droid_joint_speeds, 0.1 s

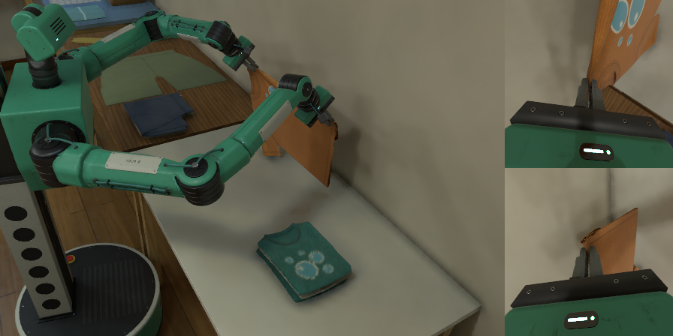R joints 96 35 -76 70 -106 66 -69, 852 -229 348, 67 20 -71, -68 -19 -70, 5. L joints 104 33 -86 95 59 -91 -14, 732 175 348, 68 20 -71, -68 -21 -71, 4. Torso joints 581. Base. Camera 284 -1257 1045, 24 75 -61, 96 -28 4

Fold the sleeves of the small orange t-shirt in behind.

[-0.12, 0.36, -0.03, 0.61, -0.10, -0.02, 0.29, 0.95, -0.05, 0.07, -0.04, 0.45, -0.03, -0.15, 0.35, 1.00, 0.007, 0.000, 0.000, 0.00]
